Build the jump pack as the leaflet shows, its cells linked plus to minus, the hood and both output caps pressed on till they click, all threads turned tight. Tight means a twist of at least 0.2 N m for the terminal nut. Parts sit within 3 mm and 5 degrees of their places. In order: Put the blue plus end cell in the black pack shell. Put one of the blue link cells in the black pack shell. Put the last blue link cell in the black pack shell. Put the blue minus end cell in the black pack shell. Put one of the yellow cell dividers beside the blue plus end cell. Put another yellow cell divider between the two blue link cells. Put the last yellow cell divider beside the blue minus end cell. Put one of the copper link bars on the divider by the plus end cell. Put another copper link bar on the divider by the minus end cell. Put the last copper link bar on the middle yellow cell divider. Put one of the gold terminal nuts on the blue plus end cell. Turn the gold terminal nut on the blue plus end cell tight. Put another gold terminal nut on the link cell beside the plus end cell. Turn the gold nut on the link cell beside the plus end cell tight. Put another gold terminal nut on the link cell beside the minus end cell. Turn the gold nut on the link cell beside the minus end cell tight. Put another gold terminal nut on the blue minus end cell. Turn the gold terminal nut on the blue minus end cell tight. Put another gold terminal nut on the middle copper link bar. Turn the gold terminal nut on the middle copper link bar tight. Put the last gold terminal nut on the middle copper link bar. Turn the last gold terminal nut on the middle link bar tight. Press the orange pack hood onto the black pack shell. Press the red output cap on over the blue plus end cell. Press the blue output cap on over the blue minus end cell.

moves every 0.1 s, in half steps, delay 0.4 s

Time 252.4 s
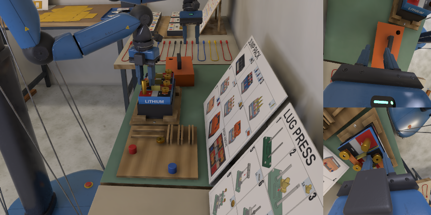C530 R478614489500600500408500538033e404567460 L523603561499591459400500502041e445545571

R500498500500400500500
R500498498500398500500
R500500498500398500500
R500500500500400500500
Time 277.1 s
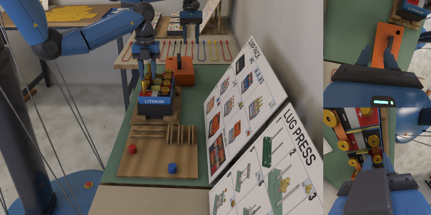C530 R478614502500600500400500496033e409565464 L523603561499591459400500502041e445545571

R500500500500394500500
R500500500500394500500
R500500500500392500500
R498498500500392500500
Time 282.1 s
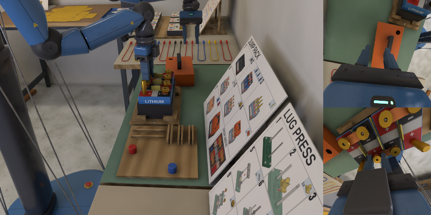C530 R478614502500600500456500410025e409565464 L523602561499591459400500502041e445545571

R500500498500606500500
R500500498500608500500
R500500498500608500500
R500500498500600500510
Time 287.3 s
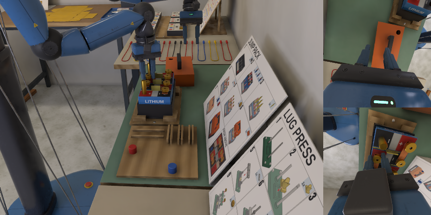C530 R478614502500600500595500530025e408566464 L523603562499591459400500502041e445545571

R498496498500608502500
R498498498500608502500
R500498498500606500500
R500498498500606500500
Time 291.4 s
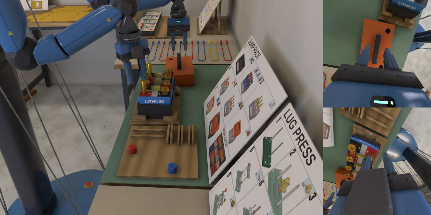C530 R471602469508600496415505447036e394569454 L510609559499591459400500502041e432555569

R477504399491442494500
R480502406493446495500
R482502416493452495500
R487502439493464495500
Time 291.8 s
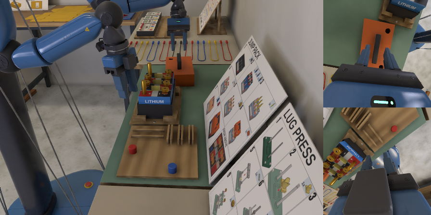C530 R466602447514599496448504415036e383569452 L510609560499591459400500502041e432555569

R492502463496478499500
R496500482498490500500
R499500494
hold
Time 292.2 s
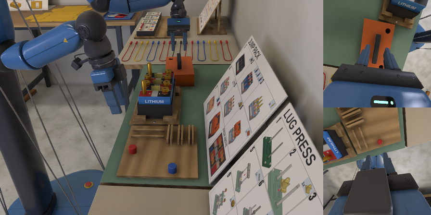C530 R462603428519598499484502401036e379569454 L510609559499591459400500502041e432555569

hold
hold
hold
hold
hold
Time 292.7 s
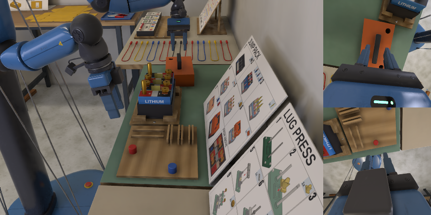C530 R461603424520598499491501400036e380569455 L510609559499591459400500502041e432555569

R500500500
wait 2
L500518500500498500500
L500536502
L498542502
R500500500 L500540500500500498500
L500534500
L498524500
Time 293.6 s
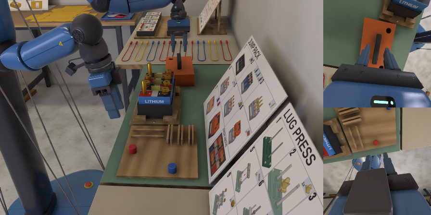C530 R461603424520598499491500400036e380569455 L510610559499591459400500502041e432555569

L500512500
hold
hold
L498498500500500500467
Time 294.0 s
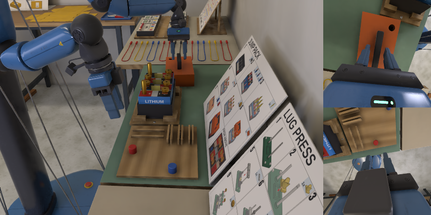C530 R462603424520598499491500400036e380569455 L510620560500591459400500501041e432555569

L498500500
hold
hold
hold
hold
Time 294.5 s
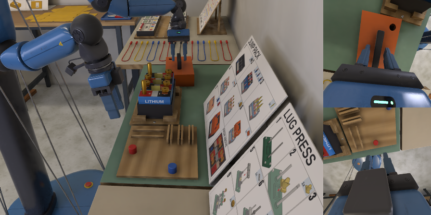C530 R461603424520598499491500400036e380569455 L510621560500591459400501501041e432555569

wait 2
L500478500
L500452500
L500426498
L496412493
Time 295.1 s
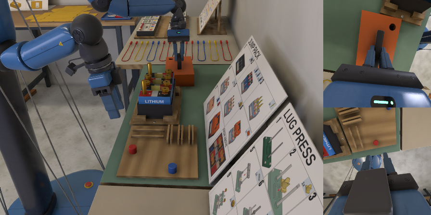C530 R461603424520598499491500400036e380569455 L510621560500591459400500501018e432555569

L493408477
L487416456
L482432434500502500500
L481448418500504502500
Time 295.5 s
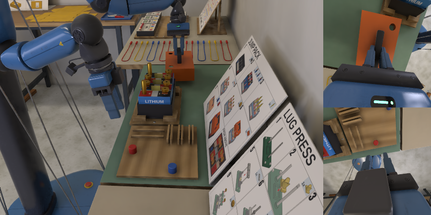C530 R462603424519598499491500400036e380569455 L510612560500591459400501501018e431556569

L483462408498504502500
L484470405498504500500
L484476403
L480478404500502500500
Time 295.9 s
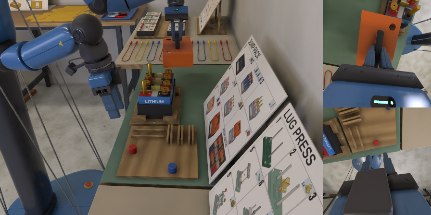C530 R462603424519598499491500400036e380569455 L507594551500591460400501502018e429557565

L476478405498504500500
L473478408
L465480409500502500500
L457482413500504500500
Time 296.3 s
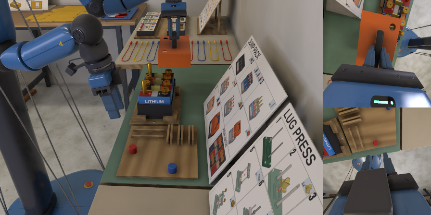C530 R462603424519598499491500400036e380569455 L504587530499591460400500504018e428558558

L452488424
L452494438
L463504461498502500500
L479508480
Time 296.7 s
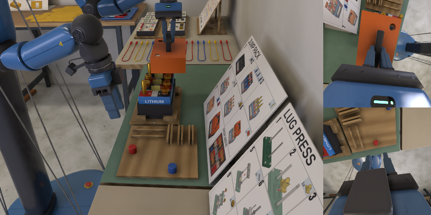C530 R462603424519598499491500400036e380569455 L498583509498592460400500506018e426558550

L491506494
L498502500
hold
hold
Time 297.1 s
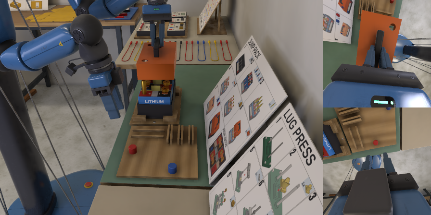C530 R461603424520598499491500400036e380569455 L488582496497591459400500508018e421560546

L500510500
L498524500
L498530500
L500530502
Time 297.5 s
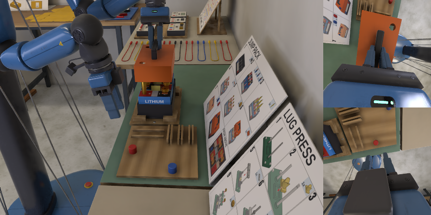C530 R462603424519598499491500400036e380569455 L487583495497591459400500508018e420560546

L500534502
L500536500
L498536500
L498536500
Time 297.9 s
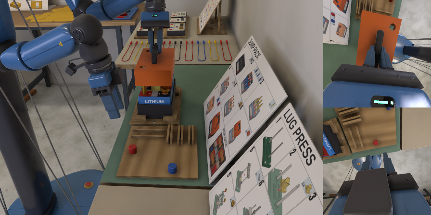C530 R461603424520598499491500400036e380569455 L487588495497591459400500508018e419561546

L500530500
L500522500
L498510500
L498502502
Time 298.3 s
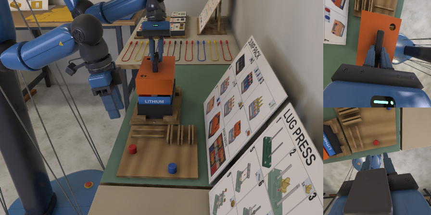C530 R462603424519598499491500400036e380569455 L487595495497591459400500508018e417562547

hold
L500498500
L500500500
L500504500
